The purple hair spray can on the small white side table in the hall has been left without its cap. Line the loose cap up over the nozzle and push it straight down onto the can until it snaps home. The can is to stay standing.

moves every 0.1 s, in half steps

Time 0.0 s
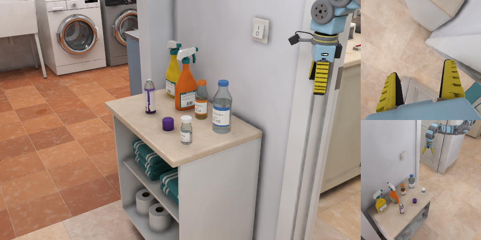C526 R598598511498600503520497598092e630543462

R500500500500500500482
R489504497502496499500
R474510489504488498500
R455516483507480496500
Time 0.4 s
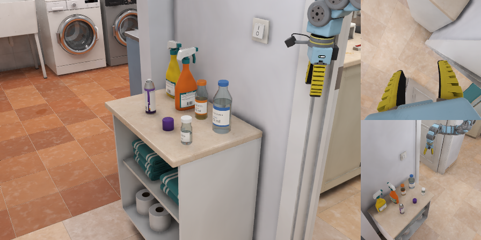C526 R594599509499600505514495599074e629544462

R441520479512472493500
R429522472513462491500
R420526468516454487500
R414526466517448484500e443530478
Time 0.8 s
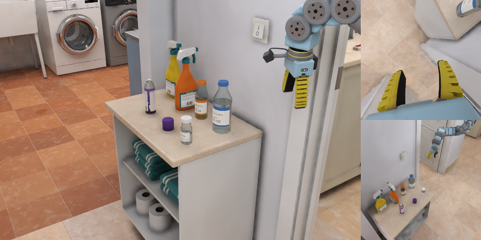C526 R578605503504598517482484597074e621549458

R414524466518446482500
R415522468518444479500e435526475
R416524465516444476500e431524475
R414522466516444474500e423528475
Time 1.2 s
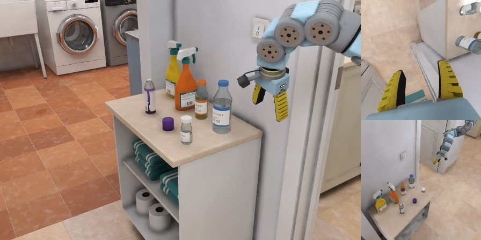C526 R559610495510594533441479578074e606554452

R415522468514446470500e416538470
R421524467512452471500e417540467
R426524471509460475500e424526472
R431522475510464477500
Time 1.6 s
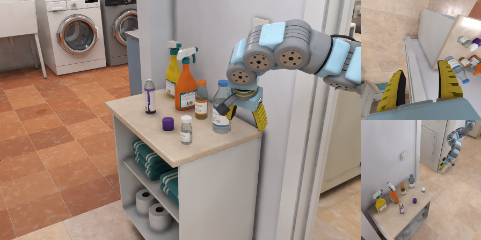C526 R542616488516588545414490551074e589562446

R432524479508468477500
R432528479508472480500
R436532482506480486500
R443534482503490492500
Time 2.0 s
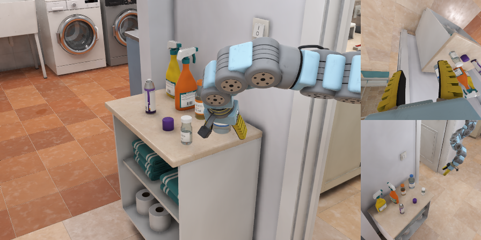C526 R528622484519583553406500534074e573565441

R453534488501496497500
R463528494
R478518498
hold
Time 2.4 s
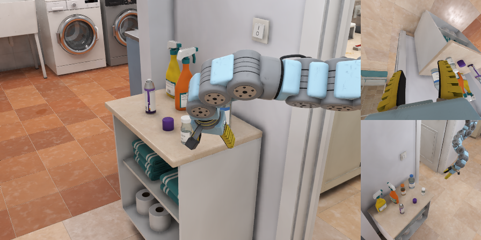C526 R521628483519583553405501532074e564568437

R501502502
hold
hold
B503500500
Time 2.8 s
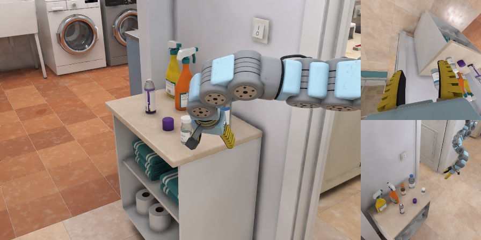C526 R521628483519583553405500533074e565568437

B511500500
B522500500
B533501500
B542501500
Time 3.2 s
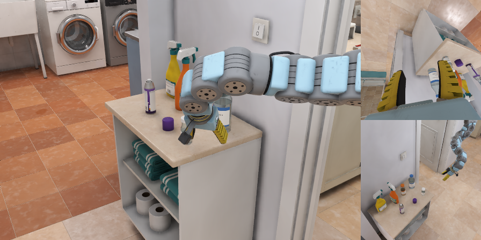C526 R515628492518583553405500533074e560568444

B550501500
B557501500
B562501500
B565502500
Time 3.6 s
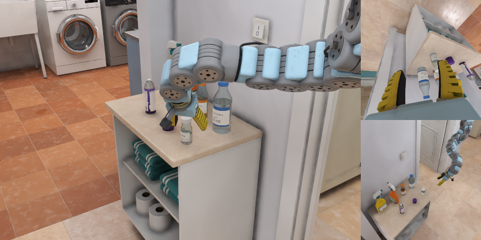C526 R502628514519583553406500533074e547568465

B566502500
B565501500
B562501500
B558501500
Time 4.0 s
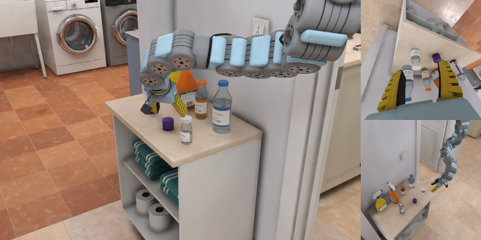C526 R487628538518583553406500533074e532568489

B552501500
B545501500
B536501501
B526501501
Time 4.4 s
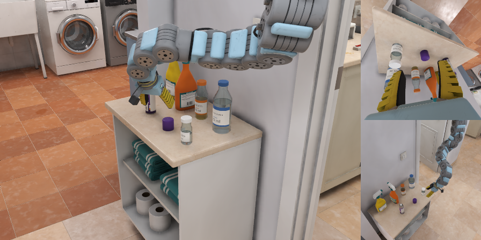C526 R477628554518583553405500533074e521568506

B515500500
hold
hold
hold
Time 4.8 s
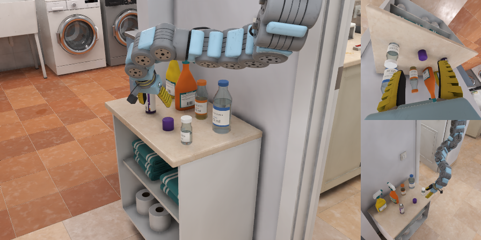C526 R476628555519583553405500533074e519568509

hold
hold
R502510512
R505524527502502499500
R508534537
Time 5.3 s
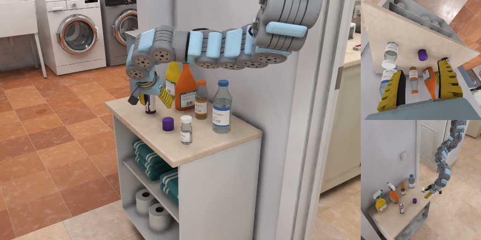C526 R477631559520582553406501534074e518569510

R509540538503500501500
R512544541504502500500
R512546541504502500500
R512546541504502500500
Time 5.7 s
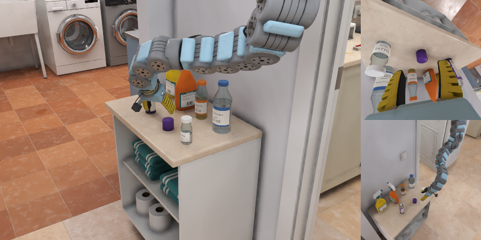C526 R479640568522581554407501536074e515573509

R514548540505500502500
R511550537505500502500
R515550537
R514548536e473518496
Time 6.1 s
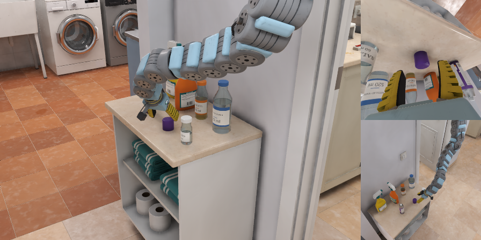C526 R482652576523580555407501537074e508577507

R511544535e472518503
R509538529e471510509
R508532523e468500512
R508524520e475494513
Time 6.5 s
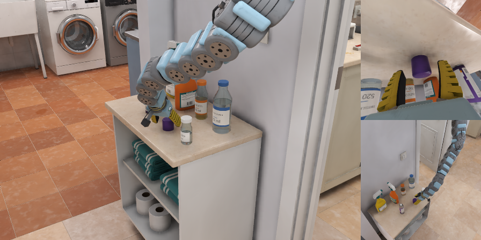C526 R485661583523580556407501537074e499578508

R503516514e482494514
Re491496509
R496502502
hold
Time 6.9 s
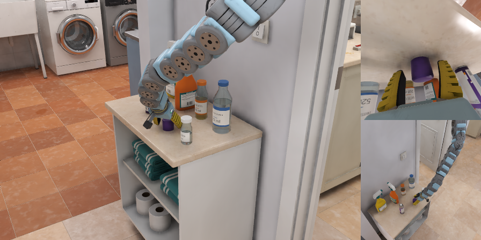C526 R485663584522580556407500537074e497577510

R498500501500500500460
R500500500500500500460
R500498500500500500460
R500500500500500500467
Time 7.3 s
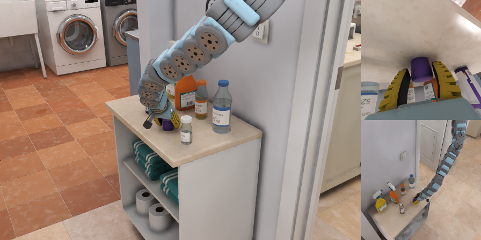C526 R485663584522580556407500537046e497577510

R498500501
hold
hold
hold
R500482500e492482493
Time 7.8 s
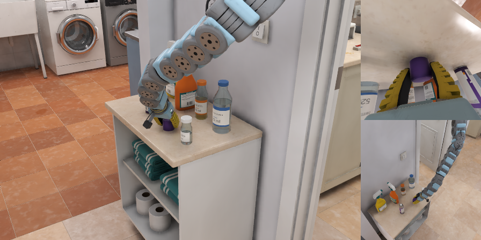C526 R485663585522580556407500537045e496577510

R499462503500498500500e478460489
R496448502499496498500e466444486
R496444505499494498500e469444489
R495440507499490498500
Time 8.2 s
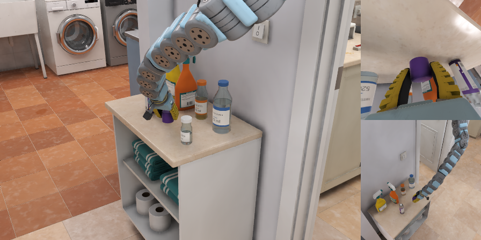C526 R485653585519580557406500533045e490566508

R493430517502482499500
R491426521499476498500
R488428524499474498500
R483432532499472498500
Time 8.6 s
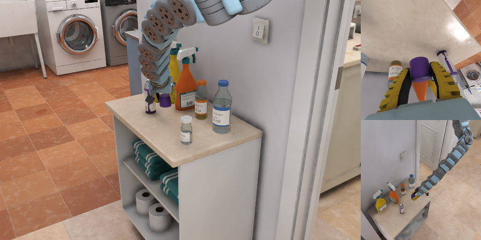C526 R482637590509580560401499516045e486548509

R483444532499472498500
R483454536500474500500
R481462537500474500500e513440559
R476464544498472501500
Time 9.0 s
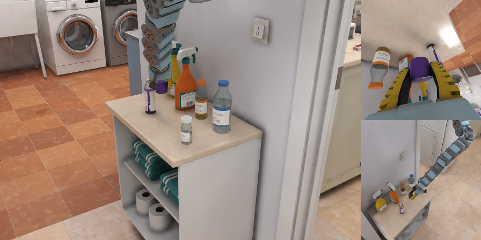C526 R478627597499579561400501497045e487534519

R465462554498470501500
R469472557498472501500
R472482555499474503500
R474488554499478503500
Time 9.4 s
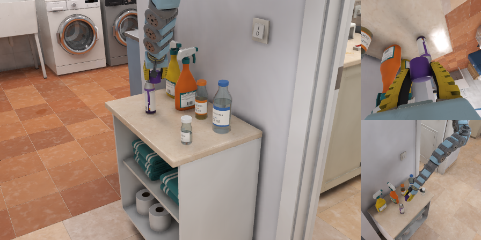C526 R471621608487580559403501476045e490526535

R475492551499482503500
R474496550498484501500
R479500542498488501500
R484502533
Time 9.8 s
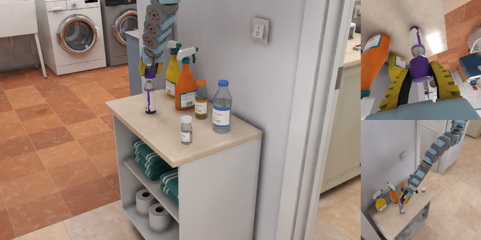C526 R465620619480580557406501466045e492525548

R491502518499496503500e509506518
hold
R500502500
hold
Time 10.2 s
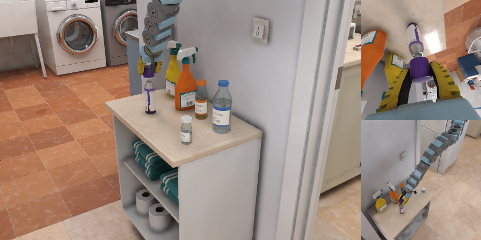C526 R464620621478580557407500464045e493526550

hold
R498502505
R498506513
R499514516
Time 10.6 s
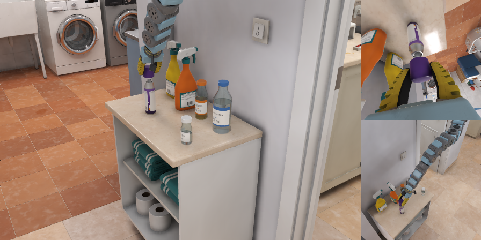C526 R464621623479580556407500464045e493527551

R499524512
R498528505
R500528500
R503526501
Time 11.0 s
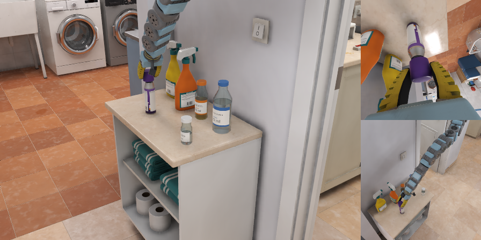C526 R463626624479580556407500464045e495534551

R501524502
R500520500
R500518500
R500516500
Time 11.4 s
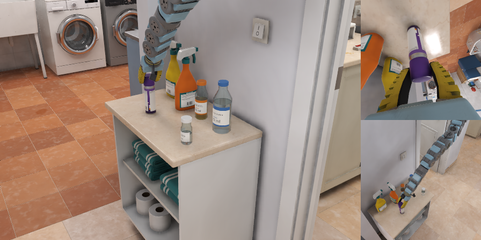C526 R463631625479580556407500464045e496541550

R500516500
R501516497
R503520494
R503520494
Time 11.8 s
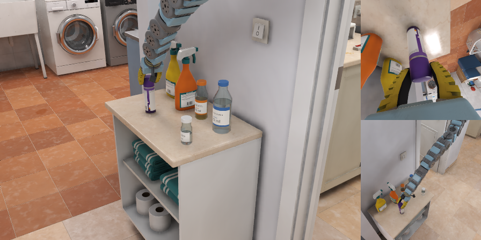C526 R463632625478579557407500464045e497543550

hold
R503514494
R504508495
R503502496
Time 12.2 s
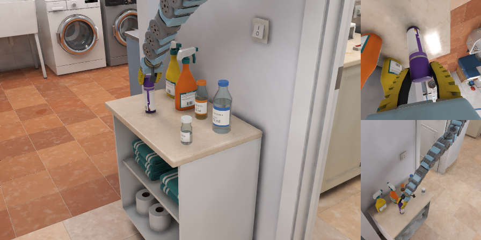C526 R463632625478579557407500464045e497543550

R503496496
R501494497
hold
hold
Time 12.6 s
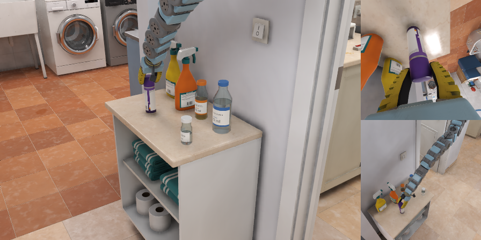C526 R463632624479580556407500464045e496541550

hold
hold
R500502500
R500506500
R500506500
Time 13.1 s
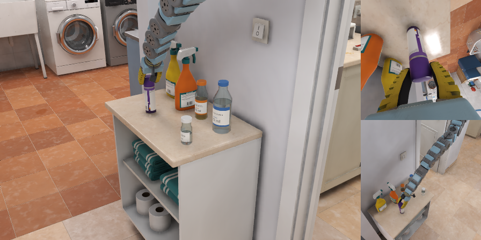C526 R463632625478580556407500464045e497542550

R500504500500500500521
hold
hold
hold
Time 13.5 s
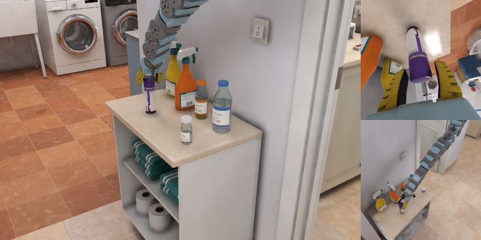C526 R463633625478580557407500464064e497543550

R502498499
R505490493
R506480486
R505464479
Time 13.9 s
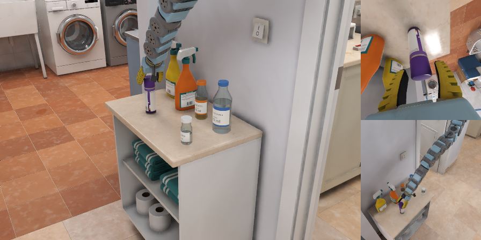C526 R464631623478579557407500464064e495538550

R510456472496500497500
R511448465491502496500
R514444461488502495500
R510444463488500495500
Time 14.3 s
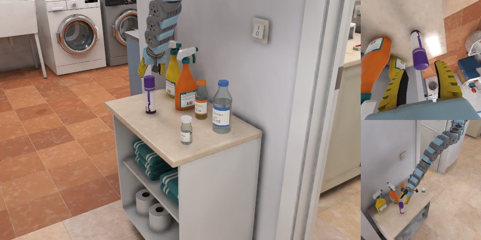C526 R467619615479582553407500464064e494521549

R513452464487500493500
R508458473488502495500
R508470480
R506482490496500497500
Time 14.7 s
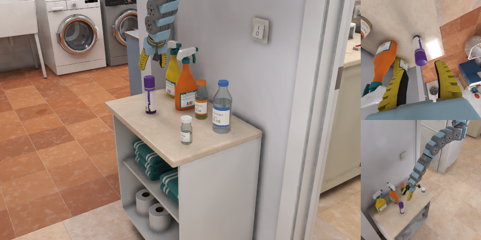C526 R469610609481586548407499464064e496510546

hold
hold
R500500500
hold
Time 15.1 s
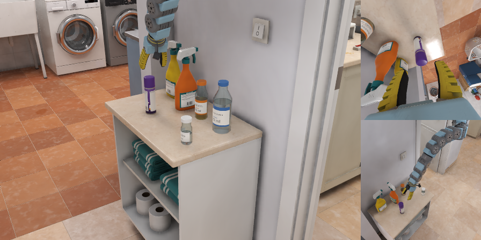C526 R470610608482587547407500464064e496509545

hold
hold
hold
hold
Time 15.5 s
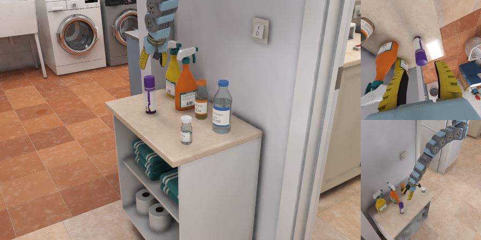C526 R470610608482587547407500464064e496509545

hold
hold
hold
hold
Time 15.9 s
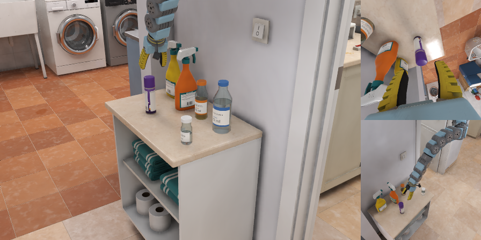C526 R470610608482587547407500464064e496509545

done
